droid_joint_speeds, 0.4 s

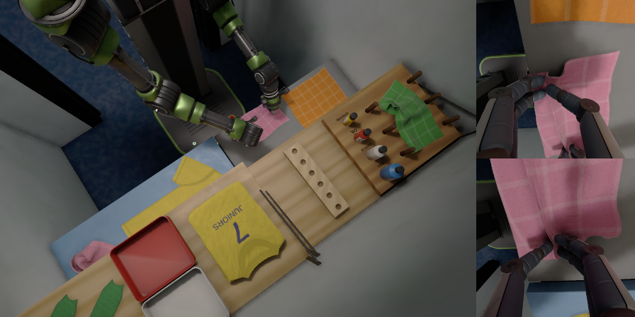R joints -37 13 62 22 -109 35, 362 42 -2, 0 0 -100, 100 5 0, 3, tips 0 -13 146, 12 6 147, -12 9 147. L joints 4 -26 100 14 -36 159, 337 223 -4, 0 0 -100, 99 -15 0, 0, tips 0 -6 140, 12 -24 145, -12 -22 145. Torso joints 679. Base. Camera 664 -168 1376, -16 10 -98, 57 82 0

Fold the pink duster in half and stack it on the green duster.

[0.00, 0.00, 0.00, 0.00, 0.00, 0.00, 1.00, 0.000, -0.015, 0.001, 0.000, 0.006, 0.002, 0.000, -0.013, 0.001, 0.00, 0.00, 0.00, 0.00, 0.00, 0.00, 1.00, 0.000, -0.004, -0.001, 0.000, 0.006, -0.003, 0.000, 0.006, -0.003, 0.000, 0.000, 0.000, 0.000]
